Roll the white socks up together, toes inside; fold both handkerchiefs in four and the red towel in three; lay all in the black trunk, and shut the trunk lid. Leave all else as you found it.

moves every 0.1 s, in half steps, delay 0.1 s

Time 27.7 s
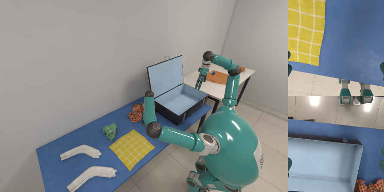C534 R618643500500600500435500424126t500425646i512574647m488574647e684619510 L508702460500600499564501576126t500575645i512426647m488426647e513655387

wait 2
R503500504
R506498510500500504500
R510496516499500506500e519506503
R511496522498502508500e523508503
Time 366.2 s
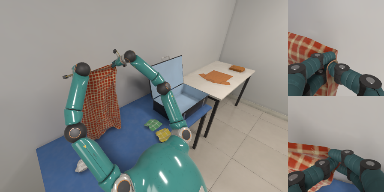C534 R445596493443549566556464575000t500495644i512497645m488506648e532620447 L390597447443548567469412537000t500492640i512491649m488496648e422621355

R522528475501482464500 L522528475483502485500
R527524469500482466500 L526524468483502485500
R532522460497480467500 L532522460481500484500
R537520454495480466500 L537522454481500485500
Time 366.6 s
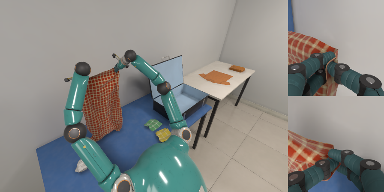C534 R449602488448560560538453580000t500496644i512497645m488506648e533619447 L395602442449560561461420546000t500492640i512491649m488496648e422620354

R542520454494480468500 L540520453481500485500
R541520451494478468500 L538520452481500484500
R541520451496478469500 L541520451481500484500
R541520451496478469500 L541522451481500484500
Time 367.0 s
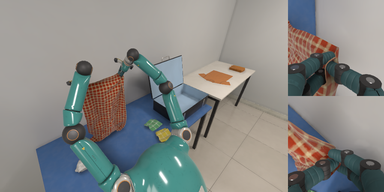C534 R458607478455574551513450585000t500496643i512497645m488506648e535618446 L403607432456573552453432556000t500492640i512490649m488496648e422619351

R540526453500476470500 L540526453484500487500
R539532455500474473500 L537532454487500491500
R537540459504472475500 L537540456490500493500
R536546458507470479500 L537546456494502495500
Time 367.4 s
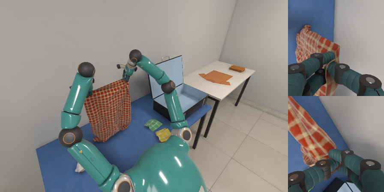C534 R467612467463582543487449585000t500496643i512497645m488507648e540618448 L412613421463582543447443563000t500492640i512490649m488496648e419619347

R536552458506470480500 L534552457494502495500
R535558459502470479500t500527481 L533558459491500491500
R530566464498472478500 L533566463488500489500e475518474
R529576466491476477500 L529576466482500486500
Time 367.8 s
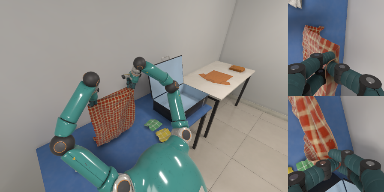C534 R475624458467586539461449577000t500497643i512497645m488507648e547622454 L420624412467586540445448565000t500492640i512491649m488496648e412624341

R528582467488478476500e518526525 L528584467480500483500
R525580470486482475500e514524521 L525580470480500483500
R514552482490488484500 L515550481488502489500
R505518494 Li500531482
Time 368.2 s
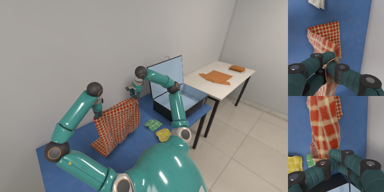C534 R481641451476593529442463572000t500497643i512498645m488507648e551627460 L426641405476593528440463571000t500492640i512491649m488496648e407629337

L501500498499500497500
hold
hold
hold
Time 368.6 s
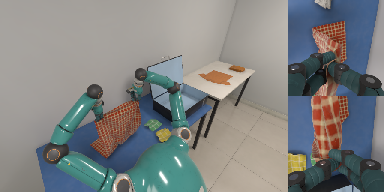C534 R482643450478594526439466572000t500497643i512498645m488507648e552628461 L427644404478594526439466572000t500492640i512491649m488496648e406630337

hold
hold
hold
hold
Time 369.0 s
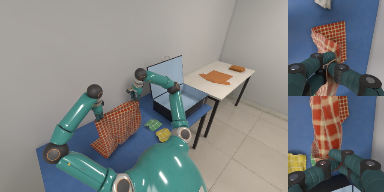C534 R482643450478594526439466572000t500497643i512498645m488507648e552628461 L427644404478594526439466572000t500492640i512491649m488496648e406630337

hold
L500500500
hold
hold
